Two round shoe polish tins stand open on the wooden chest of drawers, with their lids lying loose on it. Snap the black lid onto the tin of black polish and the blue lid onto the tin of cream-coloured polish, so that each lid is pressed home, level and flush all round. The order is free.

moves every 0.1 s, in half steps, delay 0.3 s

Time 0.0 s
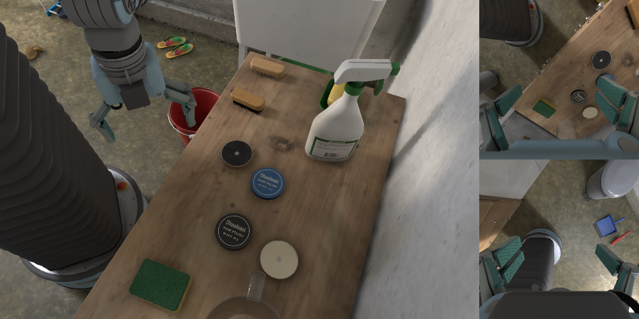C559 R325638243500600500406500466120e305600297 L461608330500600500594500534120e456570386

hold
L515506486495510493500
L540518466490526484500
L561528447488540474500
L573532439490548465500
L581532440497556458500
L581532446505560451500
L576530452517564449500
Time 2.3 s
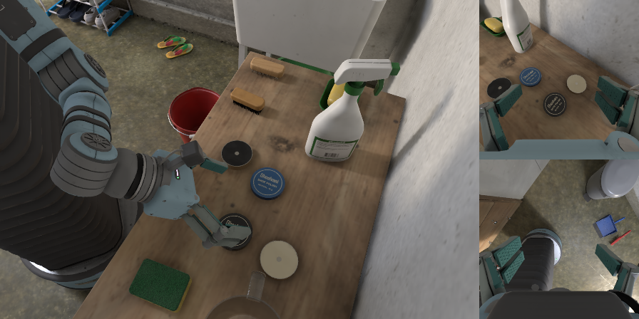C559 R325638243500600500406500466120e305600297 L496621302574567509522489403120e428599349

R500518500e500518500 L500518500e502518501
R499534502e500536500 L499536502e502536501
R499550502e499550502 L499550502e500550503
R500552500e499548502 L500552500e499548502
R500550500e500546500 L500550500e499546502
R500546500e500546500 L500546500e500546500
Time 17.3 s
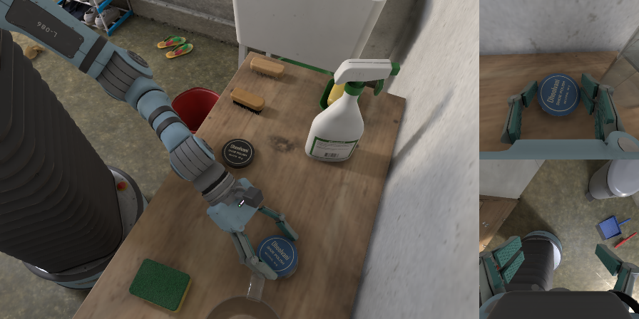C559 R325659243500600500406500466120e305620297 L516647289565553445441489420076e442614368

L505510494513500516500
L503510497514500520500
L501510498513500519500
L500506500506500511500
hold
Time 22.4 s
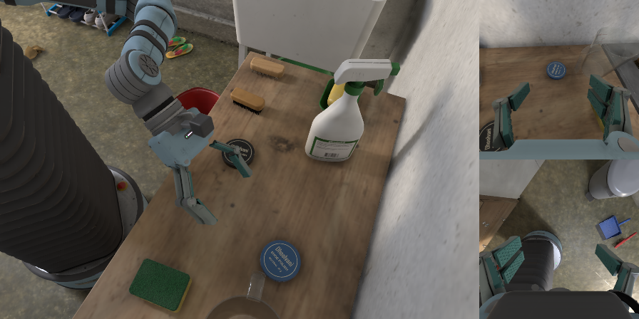C559 R325659243500600500406500466120e305620297 L493621305556566451443488419100e456589393

hold
hold
hold
hold
hold
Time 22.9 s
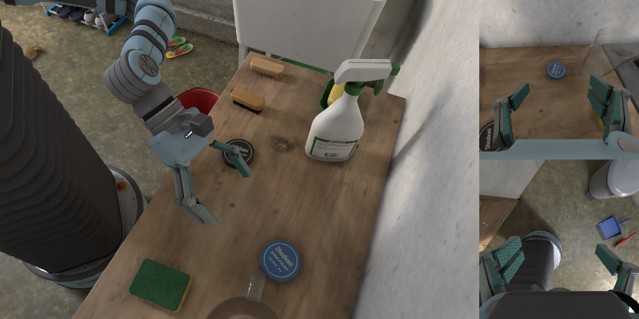C559 R325659243500600500406500466120e305620297 L493621305556566451443488419100e456589393

done
